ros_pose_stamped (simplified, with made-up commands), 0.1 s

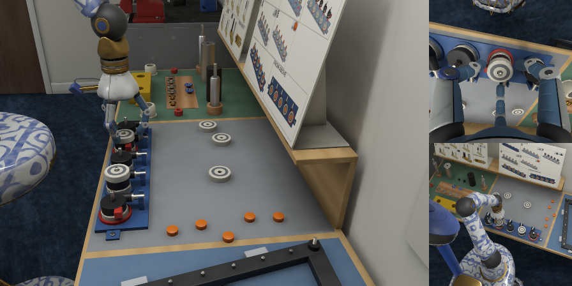R 381 98 65, 1 0 -100, 33 94 0, 59, tips 0 -37 146, 32 19 146, -32 19 146. Base. Camera 490 -719 479, 12 86 -49, 99 -13 1
pose: {position: {x: 0.3810, y: 0.0981, z: 0.0645}, orientation: {x: 0.170, y: 0.985, z: -0.001, w: 0.006}}
gripper: {position: 0.0587}
thumb: {thumb_x: 0.0000, thumb_y: -0.0370, thumb_z: 0.1462}
index: {index_x: 0.0323, index_y: 0.0191, index_z: 0.1462}
middle: {middle_x: -0.0325, middle_y: 0.0186, middle_z: 0.1463}
base: {forward: 0.0000, left: 0.0000, turn_left: 0.000}

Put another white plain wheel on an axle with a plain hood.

pose: {position: {x: 0.3998, y: 0.1016, z: 0.0812}, orientation: {x: 0.170, y: 0.985, z: -0.002, w: 0.005}}
gripper: {position: 0.0590}
index: {index_x: 0.0318, index_y: 0.0189, index_z: 0.1461}
middle: {middle_x: -0.0333, middle_y: 0.0181, middle_z: 0.1462}
